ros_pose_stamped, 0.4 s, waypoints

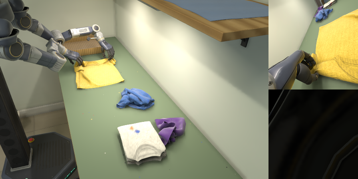R 365 330 816, 11 33 -94, 98 -17 6, 36, tips 15 21 124, 21 72 125, 4 72 125, -12 72 122, -27 74 110. L 606 354 811, 4 -6 -100, -59 80 -7, 31, tips 15 -24 125, 21 -70 125, 4 -70 125, -13 -70 122, -28 -71 109. Base. Camera 353 -1200 1563, 25 79 -56, 96 -29 1
right_pose: {position: {x: 0.3648, y: 0.3304, z: 0.8158}, orientation: {x: -0.751, y: -0.637, z: -0.151, w: 0.090}}
right_gripper: {position: 0.0355}
right_thumb: {thumb_x: 0.0149, thumb_y: 0.0215, thumb_z: 0.1240}
right_index: {index_x: 0.0212, index_y: 0.0719, index_z: 0.1253}
right_middle: {middle_x: 0.0038, middle_y: 0.0722, middle_z: 0.1252}
right_ring: {ring_x: -0.0124, ring_y: 0.0724, ring_z: 0.1217}
right_little: {little_x: -0.0273, little_y: 0.0743, little_z: 0.1095}
left_pose: {position: {x: 0.6062, y: 0.3538, z: 0.8111}, orientation: {x: -0.311, y: 0.950, z: -0.033, w: 0.012}}
left_gripper: {position: 0.0308}
left_thumb: {thumb_x: 0.0145, thumb_y: -0.0239, thumb_z: 0.1245}
left_index: {index_x: 0.0207, index_y: -0.0697, index_z: 0.1254}
left_middle: {middle_x: 0.0041, middle_y: -0.0698, middle_z: 0.1253}
left_ring: {ring_x: -0.0126, ring_y: -0.0698, ring_z: 0.1218}
left_little: {little_x: -0.0277, little_y: -0.0715, little_z: 0.1090}
base: {forward: 0.0000, left: 0.0000, turn_left: 0.000}

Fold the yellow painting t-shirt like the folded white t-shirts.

right_pose: {position: {x: 0.3553, y: 0.3498, z: 0.8341}, orientation: {x: -0.702, y: -0.690, z: -0.151, w: 0.091}}
right_gripper: {position: 0.0357}
right_thumb: {thumb_x: 0.0148, thumb_y: 0.0213, thumb_z: 0.1240}
right_middle: {middle_x: 0.0038, middle_y: 0.0720, middle_z: 0.1252}
right_ring: {ring_x: -0.0124, ring_y: 0.0725, ring_z: 0.1217}
right_little: {little_x: -0.0272, little_y: 0.0739, little_z: 0.1095}
left_pose: {position: {x: 0.6082, y: 0.3765, z: 0.8281}, orientation: {x: -0.326, y: 0.944, z: -0.045, w: 0.014}}
left_gripper: {position: 0.0307}
left_thumb: {thumb_x: 0.0145, thumb_y: -0.0241, thumb_z: 0.1245}
left_index: {index_x: 0.0207, index_y: -0.0696, index_z: 0.1254}
left_middle: {middle_x: 0.0038, middle_y: -0.0700, middle_z: 0.1251}
left_ring: {ring_x: -0.0133, ring_y: -0.0694, ring_z: 0.1221}
left_little: {little_x: -0.0279, little_y: -0.0709, little_z: 0.1092}
